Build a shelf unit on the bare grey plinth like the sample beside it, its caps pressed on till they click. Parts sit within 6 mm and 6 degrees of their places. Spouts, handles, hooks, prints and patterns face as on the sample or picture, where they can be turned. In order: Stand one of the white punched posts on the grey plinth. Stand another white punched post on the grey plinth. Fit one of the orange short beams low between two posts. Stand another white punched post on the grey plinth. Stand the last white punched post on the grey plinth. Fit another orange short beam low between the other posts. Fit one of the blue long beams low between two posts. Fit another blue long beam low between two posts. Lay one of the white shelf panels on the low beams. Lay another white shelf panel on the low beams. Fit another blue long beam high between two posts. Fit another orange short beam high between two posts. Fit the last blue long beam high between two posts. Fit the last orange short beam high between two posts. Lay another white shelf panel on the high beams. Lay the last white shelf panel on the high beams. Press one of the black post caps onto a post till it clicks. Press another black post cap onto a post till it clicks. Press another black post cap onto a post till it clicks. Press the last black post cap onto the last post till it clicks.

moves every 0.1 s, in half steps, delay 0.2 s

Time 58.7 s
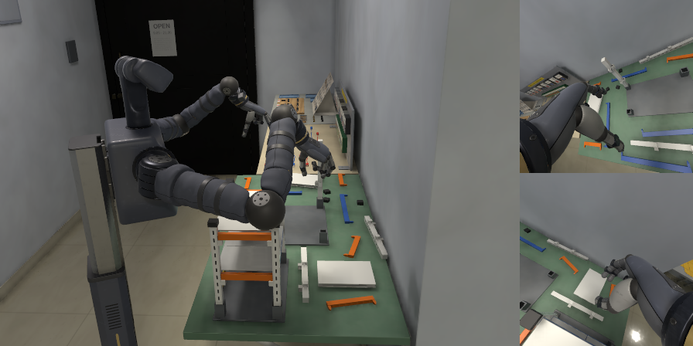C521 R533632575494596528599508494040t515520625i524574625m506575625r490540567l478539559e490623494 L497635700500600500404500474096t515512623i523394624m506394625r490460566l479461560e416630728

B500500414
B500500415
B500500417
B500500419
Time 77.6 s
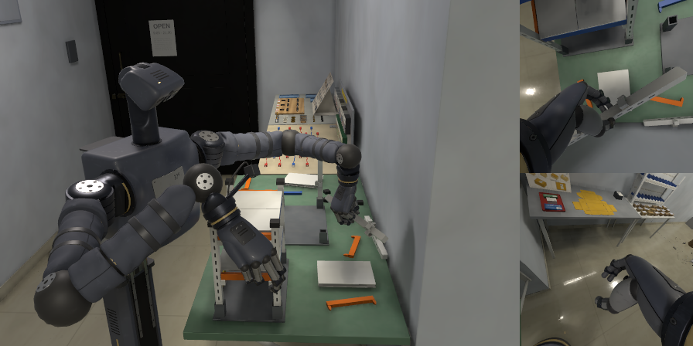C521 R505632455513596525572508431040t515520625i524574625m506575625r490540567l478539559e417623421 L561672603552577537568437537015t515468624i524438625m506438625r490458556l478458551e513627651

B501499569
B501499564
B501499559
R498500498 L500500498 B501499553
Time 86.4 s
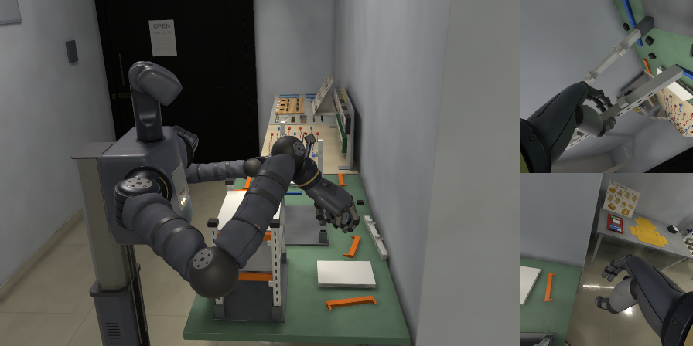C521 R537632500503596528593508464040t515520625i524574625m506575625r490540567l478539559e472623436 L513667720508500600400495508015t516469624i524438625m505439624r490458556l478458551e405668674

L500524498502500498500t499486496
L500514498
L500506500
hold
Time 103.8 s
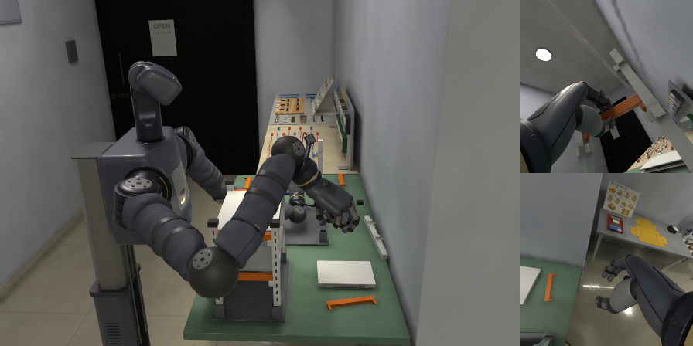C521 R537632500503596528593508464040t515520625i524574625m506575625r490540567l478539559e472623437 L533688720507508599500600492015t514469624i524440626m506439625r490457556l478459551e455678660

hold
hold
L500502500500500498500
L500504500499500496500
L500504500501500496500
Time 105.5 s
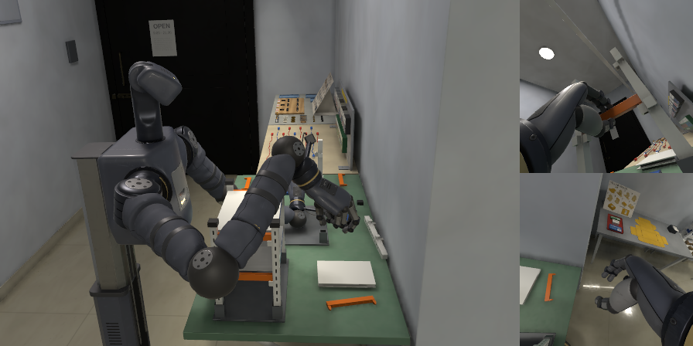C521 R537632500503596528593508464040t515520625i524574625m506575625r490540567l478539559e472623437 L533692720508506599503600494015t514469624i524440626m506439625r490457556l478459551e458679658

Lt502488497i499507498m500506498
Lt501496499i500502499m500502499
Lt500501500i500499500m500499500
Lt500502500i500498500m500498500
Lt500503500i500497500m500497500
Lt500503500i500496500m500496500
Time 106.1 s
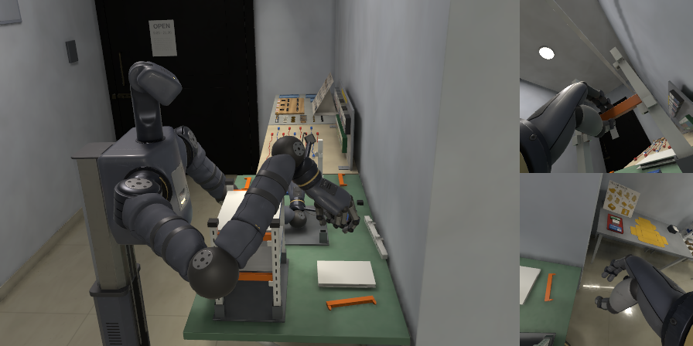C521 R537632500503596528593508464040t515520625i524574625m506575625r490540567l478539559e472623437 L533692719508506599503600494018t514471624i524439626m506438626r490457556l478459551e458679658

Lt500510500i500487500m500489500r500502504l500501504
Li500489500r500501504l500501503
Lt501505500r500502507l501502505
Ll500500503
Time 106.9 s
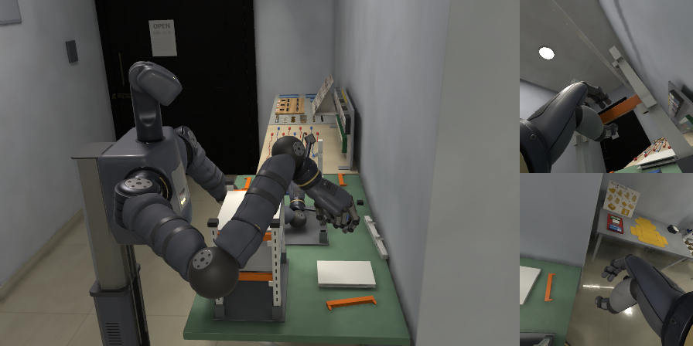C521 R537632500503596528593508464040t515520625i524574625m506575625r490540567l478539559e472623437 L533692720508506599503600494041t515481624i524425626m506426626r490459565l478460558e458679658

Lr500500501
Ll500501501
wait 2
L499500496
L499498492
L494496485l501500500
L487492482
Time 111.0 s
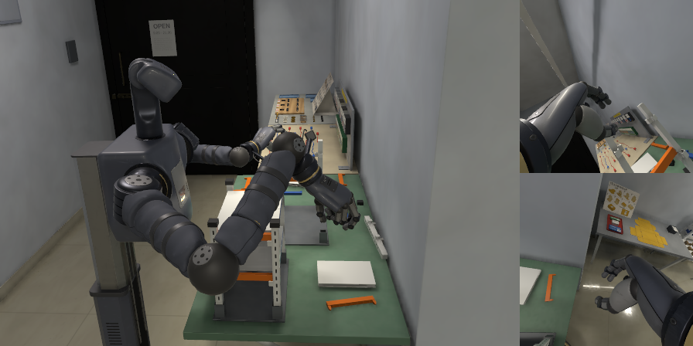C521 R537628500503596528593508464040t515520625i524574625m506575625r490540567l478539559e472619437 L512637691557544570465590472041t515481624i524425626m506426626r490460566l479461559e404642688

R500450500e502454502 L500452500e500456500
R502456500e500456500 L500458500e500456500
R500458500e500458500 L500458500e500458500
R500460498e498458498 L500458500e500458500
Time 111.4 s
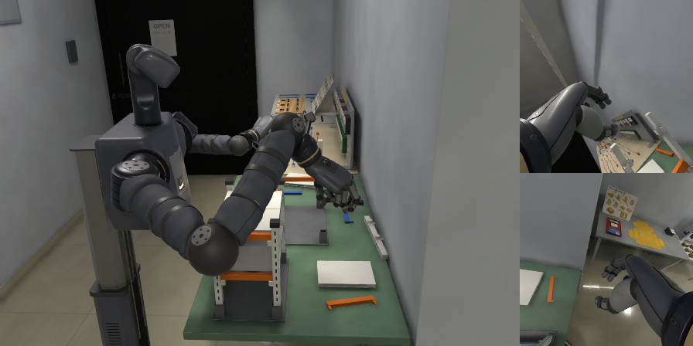C521 R537617500503596528593508464040t515520625i524574625m506575625r490540567l478539559e473609437 L512626691557544570465590472041t515481624i524425626m506426626r490460566l479461559e404633688

R500466498e496462499 L500466500e500458500
R500480500e495472497 L500480500e500466500
Re498490498
hold
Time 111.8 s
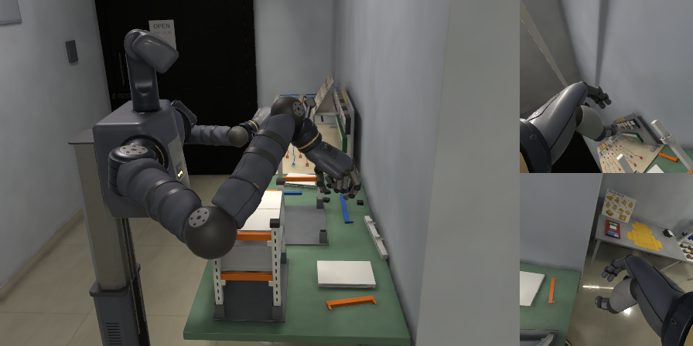C521 R537610500503596528593508464040t515520625i524574625m506575625r490540567l478539559e472601437 L512619691557544570465590472041t515481624i524425626m506426626r490460566l479461559e404624687

R500500500
hold
hold
B500500498
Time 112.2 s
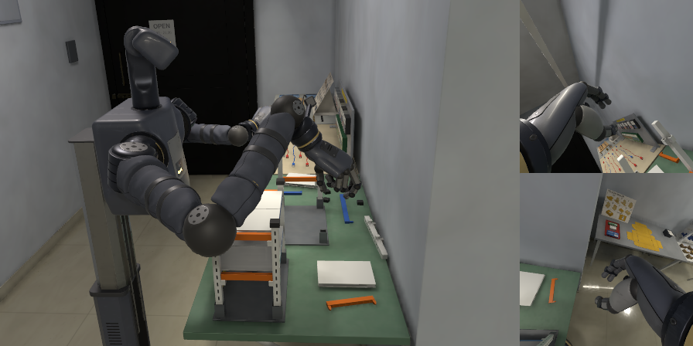C521 R537610500503596528593508464040t515520625i524574625m506575625r490540567l478539559e472601437 L513619691557544570465590472041t515481624i524425626m506426626r490460566l479461559e404624687

B500500493
B500500484
L500500498 B500500476
B500500468
R499500496 L501498496 B500500460
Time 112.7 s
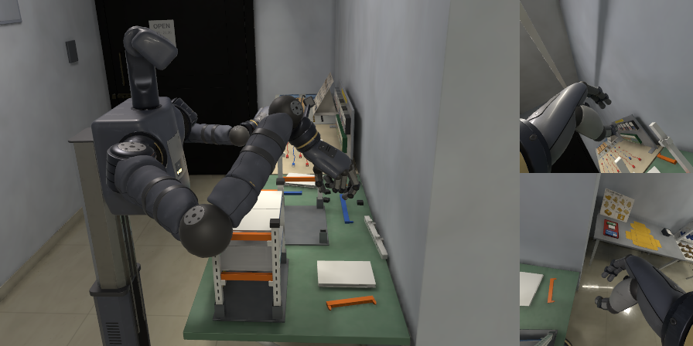C521 R535610496504596528592508461040t515520625i524574625m506575625r490540567l478539559e467601434 L517619688559544568465590473041t515481624i524425626m506426626r490460566l479461559e409624688

B500500453
B500500447
R498500498 B500500441
B500500435
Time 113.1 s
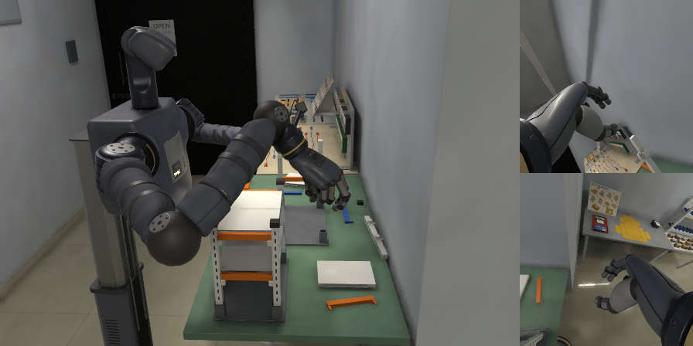C521 R526610480507596527586508450040t515520625i524574625m506575625r490540567l478539559e449601427 L532619672567544560461590478041t515481624i524425626m506426626r490460566l479461559e427624686

L500500498 B500500430
B500500426
B500500423
B500500420
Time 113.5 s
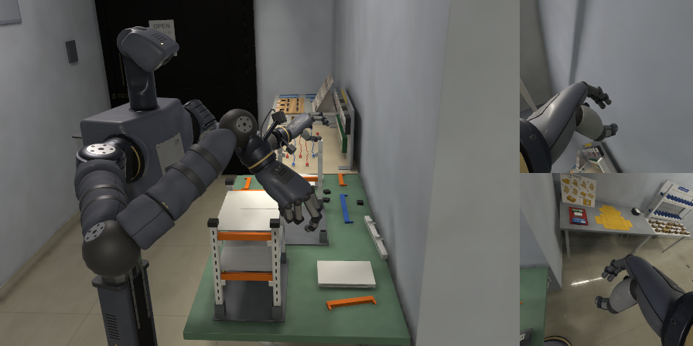C521 R508610458512596525574508433040t515520625i524574625m506575625r490540567l478539559e421601421 L552620645578544545458590486041t515481624i524425626m506426626r490460566l479461559e453624679

B500500418
B500500417
L500498498 B500500417
B500500417
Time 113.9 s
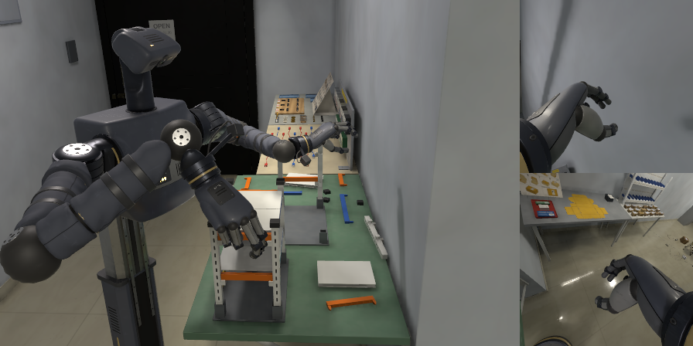C521 R477610434519596521553508416040t515520625i524574625m506575625r490540567l478539559e387601422 L570620602587544523456590498041t515481624i524425626m506426626r490460566l479461559e481624664

B500500418
B500500420
L498500502 B500500423
B500500427
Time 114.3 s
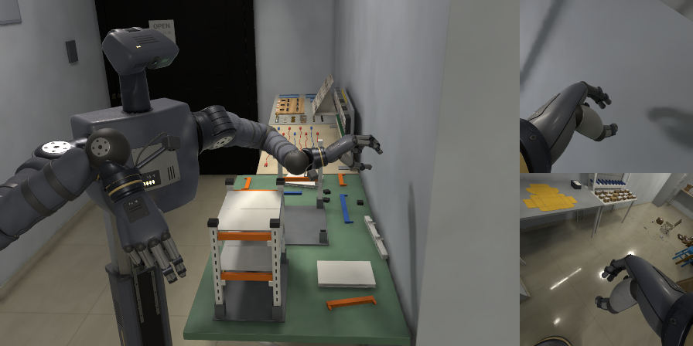C521 R444610421524596516531508405040t515520625i524574625m506575625r490540567l478539559e354601431 L576619560590544501456590509041t515481624i524425626m506426626r490460566l479461559e505624642

B500500432
B500500437
L500500502 B500500443
B500500449
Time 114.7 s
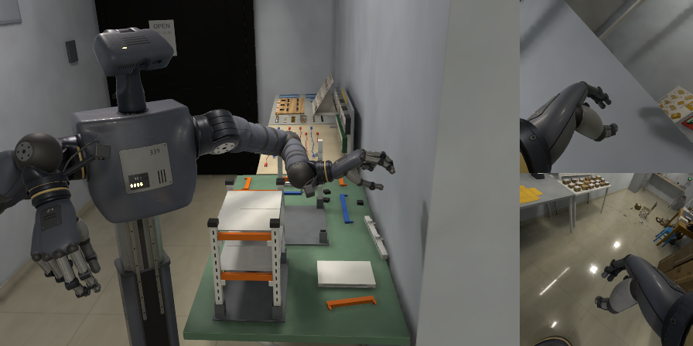C521 R414610416526596511511508401040t515520625i524574625m506575625r490540567l478539559e328601445 L572619525588544482459590518041t515481624i524425626m506426626r490460566l479461559e520624620

B500500456
L500500502 B500500463
B500500471
R502500500 L502500502 B500500479
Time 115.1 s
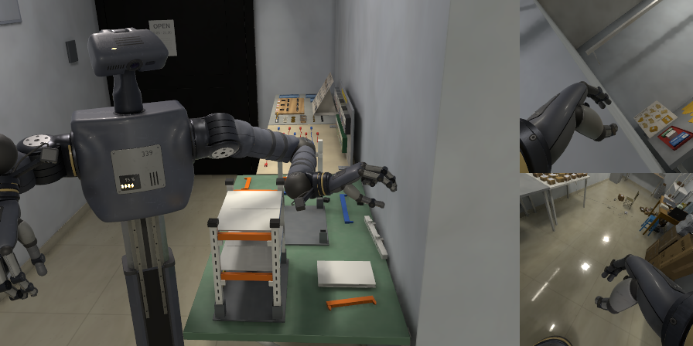C521 R396610416528596507498508400040t515520625i524574625m506575625r490540567l478539559e313601457 L567619505585544471462590523041t515481624i524425626m506426626r490460566l479461559e528624604

R504500499 L502500502 B500500487
L503500504
B494500499
B483500500
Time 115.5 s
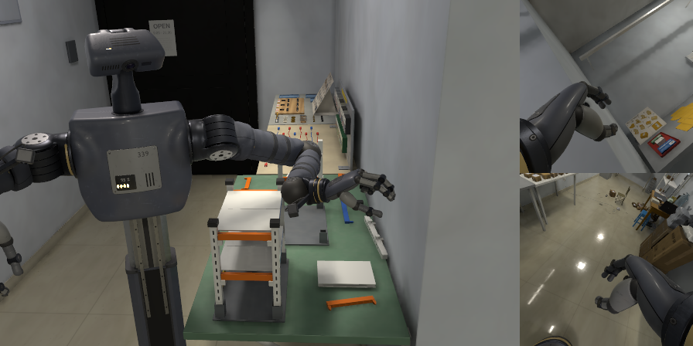C521 R388610417528596506493508401040t515520625i524574625m506575625r490540567l478539559e309601461 L564619496583544466463590525041t515481624i524425626m506426626r490460566l479461559e529624599

R499496506 B470500500
B460500500
L496494513498500500500 B451500500
B443500500
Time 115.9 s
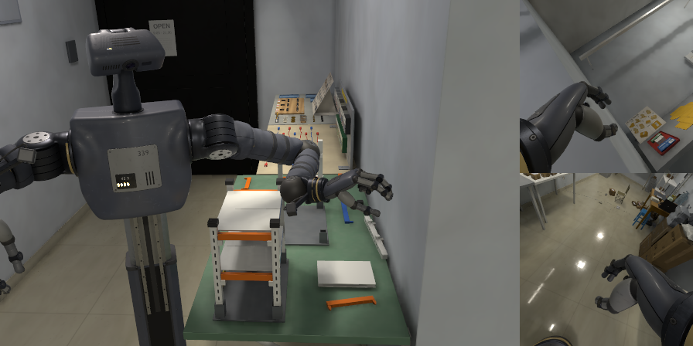C521 R387611424528596506493509401040t515520625i524574625m506575625r490540567l478539559e306601472 L562620504583544466463589525041t515481624i524425626m506426626r490460566l479461559e526624610

B438500500
B436500500
B436500499
L498500502 B437500499
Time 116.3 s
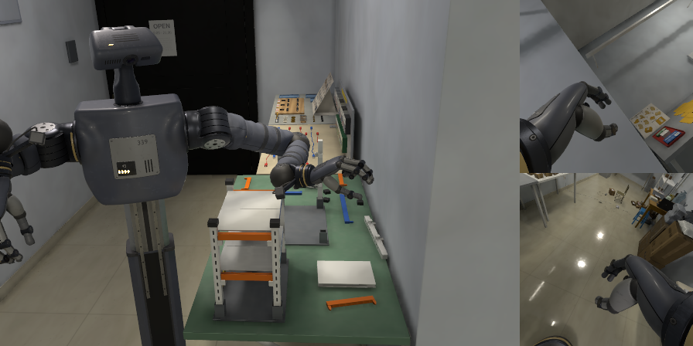C521 R380610450528596506492508401040t515520625i524574625m506575625r490540567l478539559e300601497 L556619529583544466463589525041t515481624i524425626m506426626r490460566l479461559e520624635

B442500499
B449500500
B458500500
B469500500
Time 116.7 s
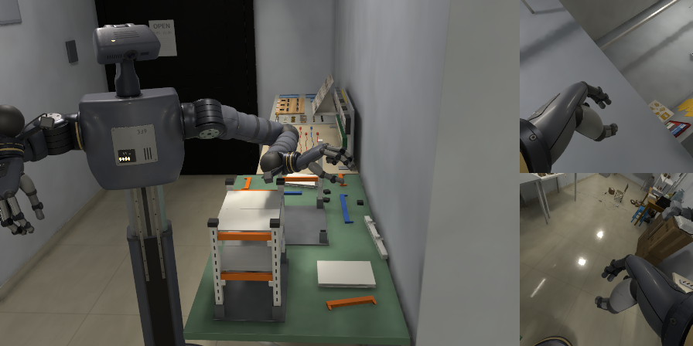C521 R373609479528596505492508401040t515520625i524574625m506575625r490540567l478539559e293601522 L548619558583544466463590524041t515481624i524425626m506426626r490460566l479461559e514624660

B480500500
hold
B499500507
B501500519
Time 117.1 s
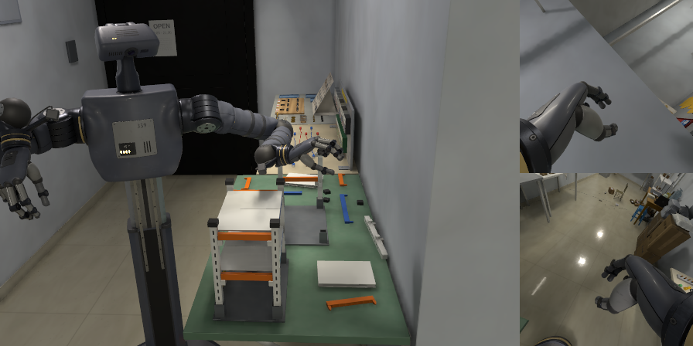C521 R370610488528596505492508401040t515520625i524574625m506575625r490540567l478539559e291601531 L546619567583544466463590524041t515481624i524425626m506426626r490460566l479461559e511624669

R503502495 B500500533
L503500506 B500500545
R503496508 B500500556
R503498506 L501500506 B500500565
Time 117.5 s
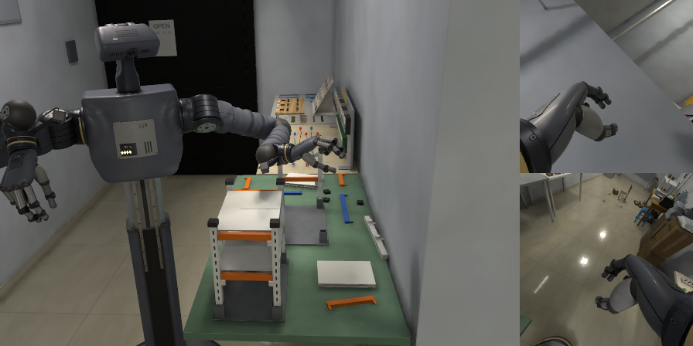C521 R380610485527596508499508400040t515520625i524574625m506575625r490540567l478539559e300601523 L550619576585544472461589522041t515481624i524425626m506426626r490460566l479461559e507624679

R504500499 L500500502 B500500571
B500500574
L500500500 B500500575
B500500573
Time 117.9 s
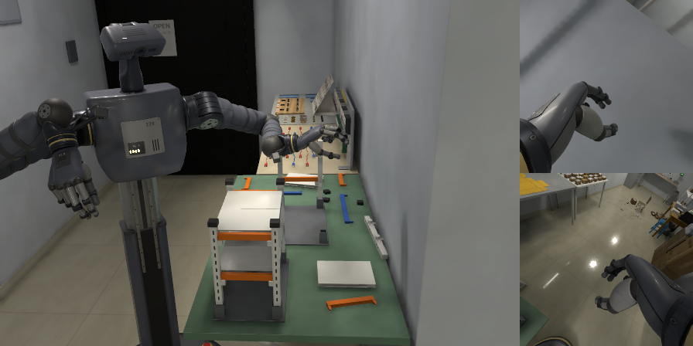C521 R409610487525596513519508402040t515520625i524574625m506575625r490540567l478539559e325601506 L557619610589544489458589514041t515481624i524425626m506426626r490460566l479461559e494624703

B500500570
B500500563
B500500554
B500500543
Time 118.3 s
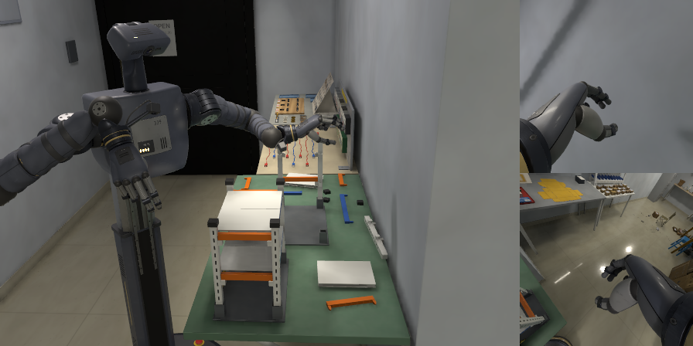C521 R440610495522596518540508409040t515520625i524574625m506575625r490540567l478539559e352601495 L557619647589544508456589505041t515481624i524425626m506426626r490460566l479461559e475624724

R495502497 L499498496 B500500531
B500500518
hold
R498500498 L499500496
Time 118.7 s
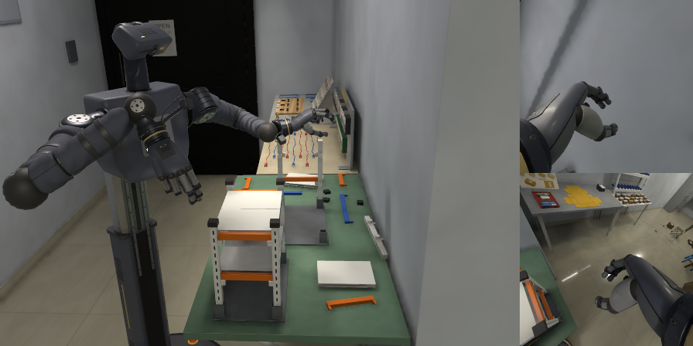C521 R455610502520596520550508414040t515520625i524574625m506575625r490540567l478539559e365601492 L554619667588544519455589499041t515481624i524425626m506426626r490460566l479461559e466624732

R498500498
hold
hold
hold
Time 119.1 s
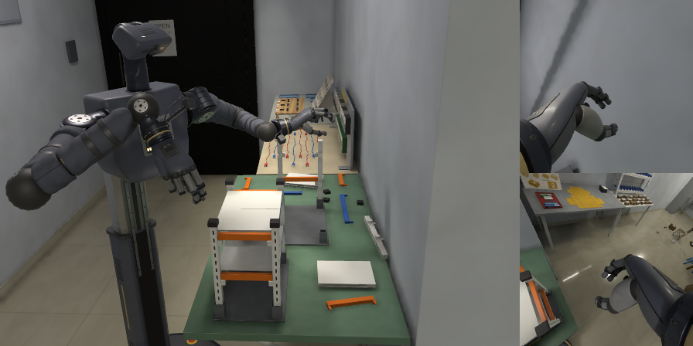C521 R455610502520596520550508414040t515520625i524574625m506575625r490540567l478539559e365601492 L554619667588544519455589499041t515481624i524425626m506426626r490460566l479461559e466624732

L499510506
L502524512
L509544519
L520560523500498502500e486508502
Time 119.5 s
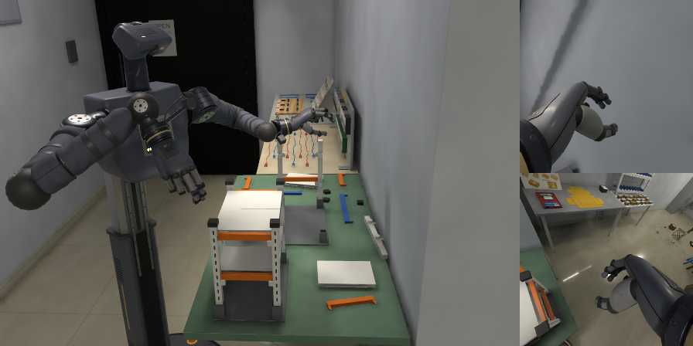C521 R455610502520596520550508414040t515520625i524574625m506575625r490540567l478539559e365601492 L554621668588544519455589499041t515481624i524425626m506426626r490460566l479461559e465625732

L530572524498492511500e511504494
L538578520495486521500e532504487
L541572516495482529500e542506481
L539566514493482532500e543506479
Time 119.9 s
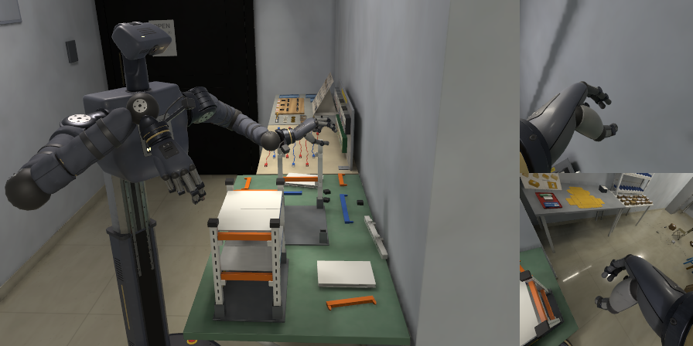C521 R455610502520596520550508414040t515520625i524574625m506575625r490540567l478539559e365601492 L560637673583551523449586495041t515481624i524425626m506426626r490460566l479461559e466627731

L536562512489484532500e541504479
L534562513487486534500e535502480
L534562511487492534500e528500483
L534566511485496535500e524498488
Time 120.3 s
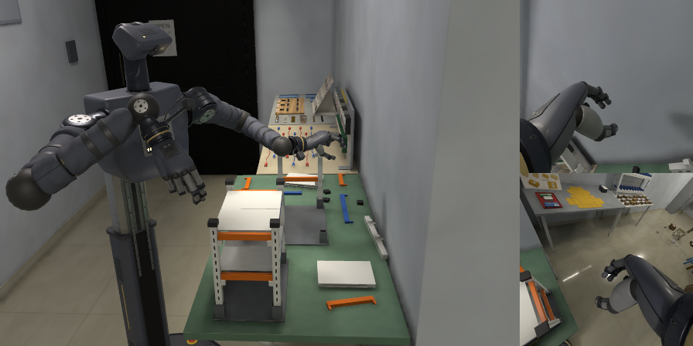C521 R455610502520596520550508414040t515520625i524574625m506575625r490540567l478539559e365601492 L567650676568568528433573484041t515481624i524425626m506426626r490460566l479461559e475628726

L534568513485500535500
L534570511486504537500
L534574511486506537500
L534576511487508534500e528486487
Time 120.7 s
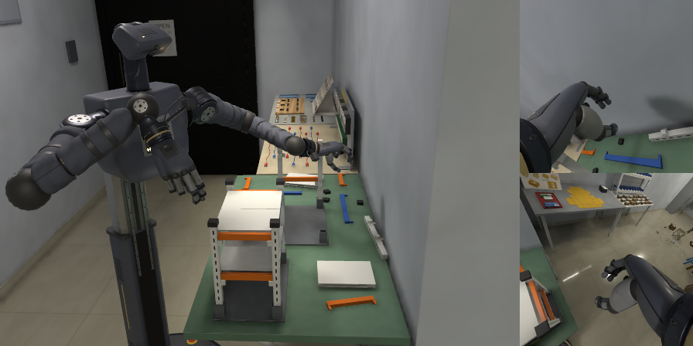C521 R455610502520596520550508414040t515520625i524574625m506575625r490540567l478539559e365601492 L574668678543588520415547475041t515481624i524425626m506426626r490460566l479461559e479627724

L532574511487510534500e530484487
L532572509487510534500e532488483
L530568507487510534500
L528562510489512532500
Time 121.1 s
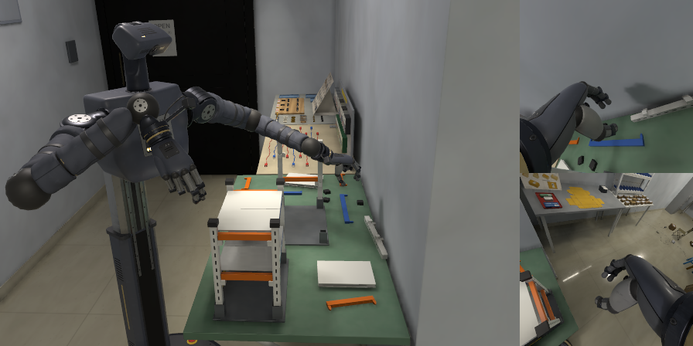C521 R455610502520596520550508414040t515520625i524574625m506575625r490540567l478539559e365601492 L580683680522597511406524477041t515481624i524425626m506426626r490460566l479461559e486625720

L526558508489512532500
L523554506491512534500
L521546505493512530500
L517540503494512523500
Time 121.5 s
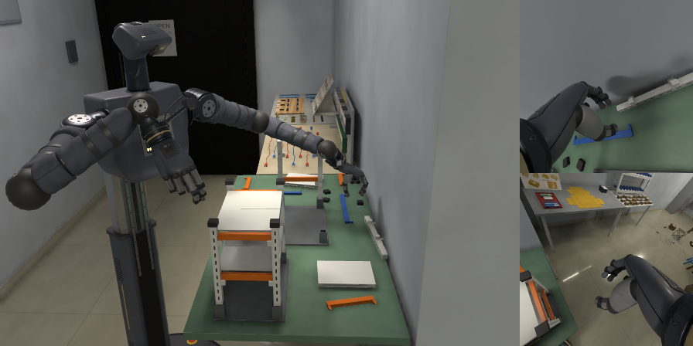C521 R455610502520596520550508414040t515520625i524574625m506575625r490540567l478539559e365601492 L585696681498600502401498485041t515481624i524425626m506426626r490460566l479461559e493628712

L514542502496508515500
L512544502
L506536501
L502522502500500500500
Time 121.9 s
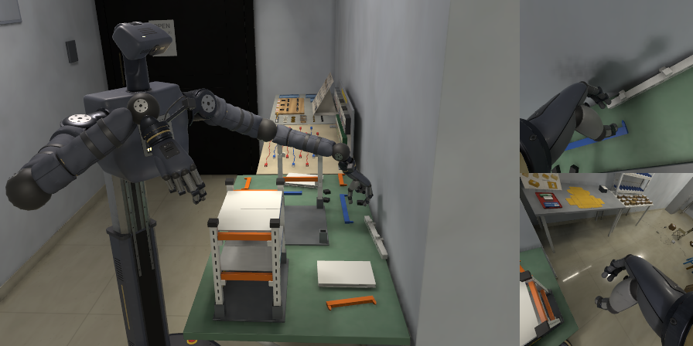C521 R455610502520596520550508414040t515520625i524574625m506575625r490540567l478539559e365601492 L588706682482598498402482492041t515481624i524425626m506426626r490460566l479461559e498634701

hold
L500502500
hold
hold
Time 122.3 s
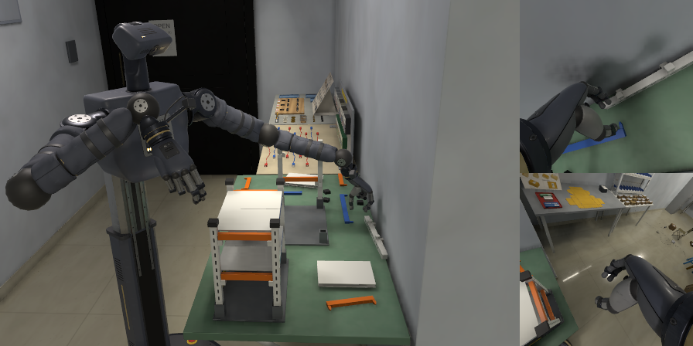C521 R455610502520596520550508414040t515520625i524574625m506575625r490540567l478539559e365601492 L589710682482598498402482492041t515481624i524425626m506426626r490460566l479461559e499635699

hold
Lt515494500i501490500m501495501r500500501
Lt541473493i502467495m501474503r500502515l501502505
Lt550452477i502446483m500451497r497477547l497493529
Lt534438461i501450476m498438482r492426548l488458544
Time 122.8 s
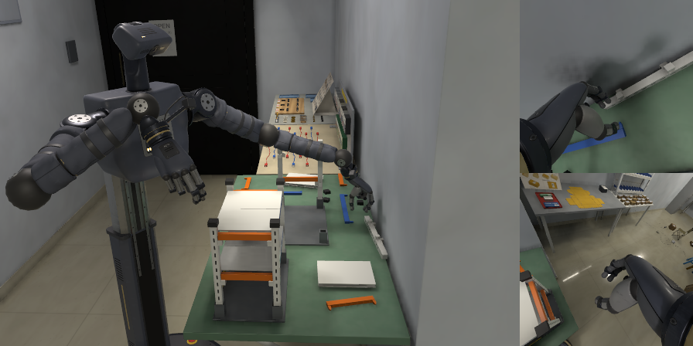C521 R455610502520596520550508414040t515520625i524574625m506575625r490540567l478539559e365601492 L589710682482598498402482492044t535473624i525411626m507416628r490461570l479462561e499636699

Lt496438456i500472483m498449473r493397510l477425524
Lt486460470i500483487m498470478l483429497
Lt491485487i500489491m498486490r500475487l494465487
Lt498499501i501493494m498497498r501499500l500488490
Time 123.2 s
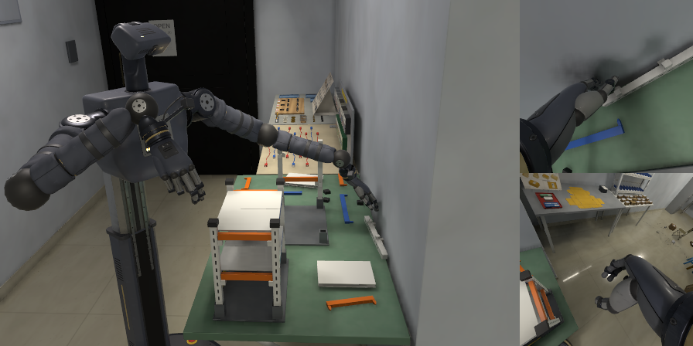C521 R454610502520596520551508414040t515520625i524574625m506575625r490540567l478539559e365601492 L586711682480598499402480492017t561400577i526371610m506366619r482365606l459393598e498636699

Lt498509511i502502502m498539509r502524513l501504502
Lt489515516i502510507m499584486r505575506l508541513
Lt480519515i501514508m501586451r507594466l517576492
Lt478516509i501510505m501548441r505565443l516567462
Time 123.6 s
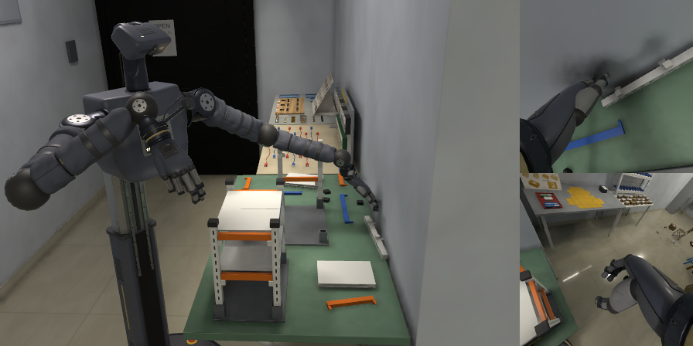C521 R455610502520596520550508414040t515520625i524574625m506575625r490540567l478539559e365601492 L588710682482598499402481492000t554406586i527378615m505413626r485399620l461397599e499636699

Lt486509504i501508504r502520451l516531455
Lt494502499l505505475
Lt499502501m500499494r500499494l501499490
L500502500t500502500r500500498
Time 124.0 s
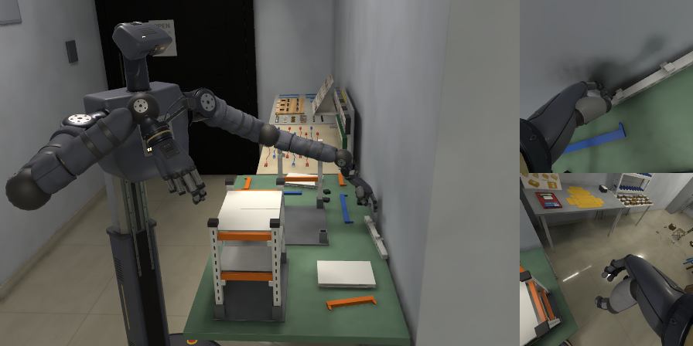C521 R455610502520596520550508414040t515520625i524574625m506575625r490540567l478539559e365601492 L589710682482598498402482492000t533420594i528389621m506461567r490463562l478463559e499636699

L500510502r500500498
L498520502l500500499
L498534502r500499499
L498544502
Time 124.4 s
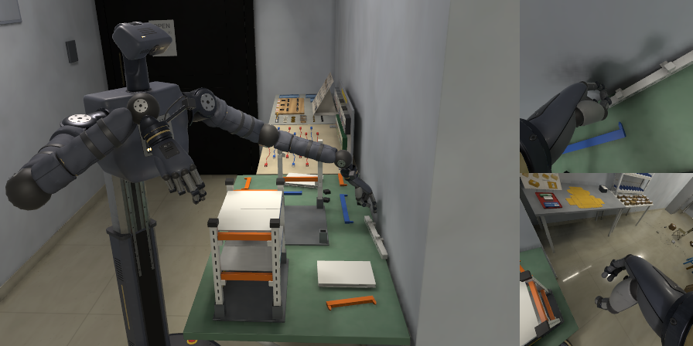C521 R455610502520596520550508414040t515520625i524574625m506575625r490540567l478539559e365601492 L589712682482598498402482492000t533422594i528390622m506460564r490463559l478462555e499636698

L498544500
L500538500
L500528500
L500516500
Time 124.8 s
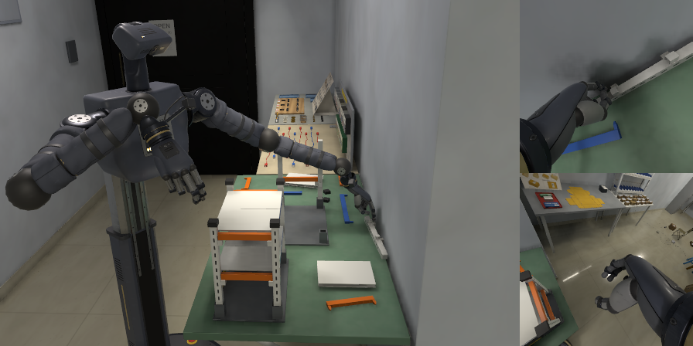C521 R455610502520596520550508414040t515520625i524574625m506575625r490540567l478539559e365601492 L589721683482598498402482492000t533422594i528390622m506460564r490462559l478462555e500640692

L500506500
hold
hold
hold
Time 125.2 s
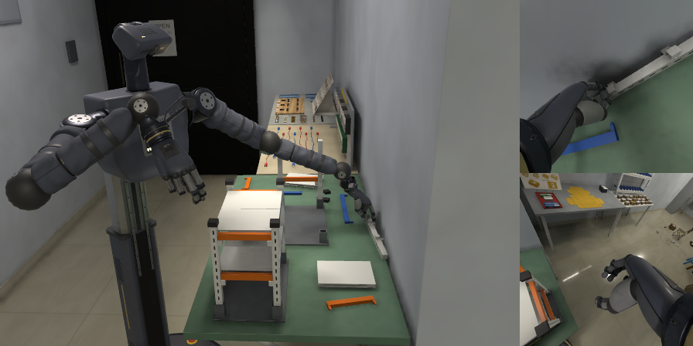C521 R455610502520596520550508414040t515520625i524574625m506575625r490540567l478539559e365601492 L589724683482598498402482492000t533422594i528390622m506460564r490462559l478462555e500641690

L495500497
L491500493
L482498487
L473498480
L466500475i501500500
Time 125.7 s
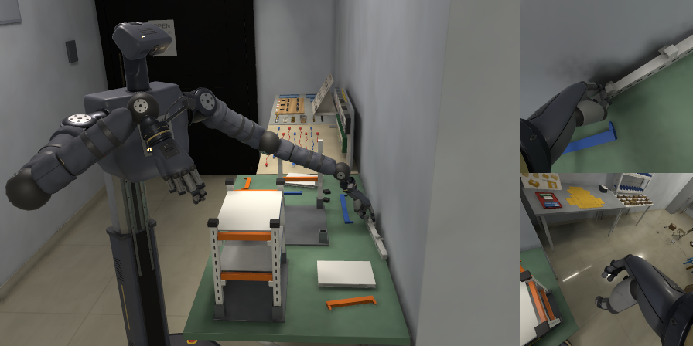C521 R455610502520596520550508414040t515520625i524574625m506575625r490540567l478539559e365601492 L587724681482598499402482492000t533422594i528389621m506460564r490462559l478462555e498641693

L463500473
L463500471
L463500473i500500499
L463500473
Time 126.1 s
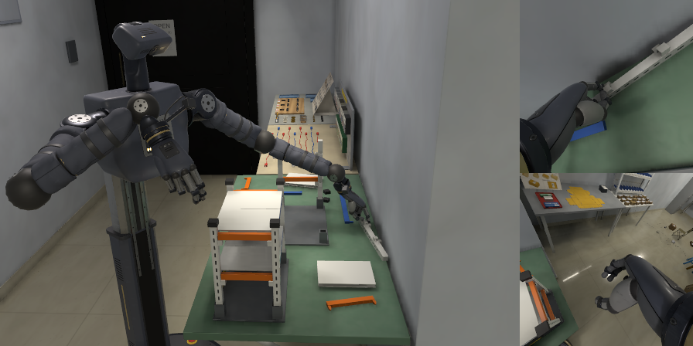C521 R455610502520596520550508414040t515520625i524574625m506575625r490540567l478539559e365601492 L580723676482598499402482492000t533422594i529389621m506460564r490462559l478462555e493642700

L465500471i500501500
L465500471
L463500473i500502501e487496518
L463500473500500500500e488496516
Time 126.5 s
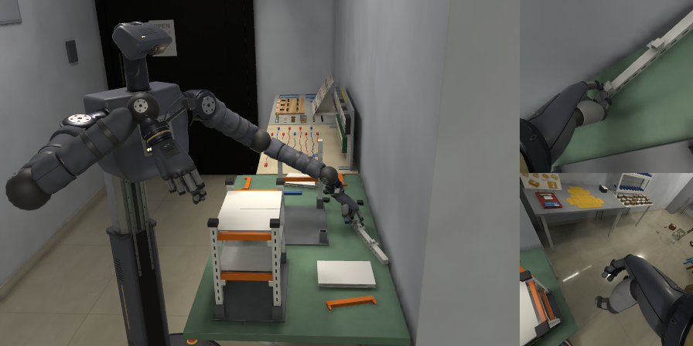C521 R455610502520596520550508414040t515520625i524574625m506575625r490540567l478539559e365601492 L572724670482598499402482492000t533422594i529389621m506460564r490462559l478462555e489642704

L466498475
L473494480i501501500
L484486486
L495474495i501500500
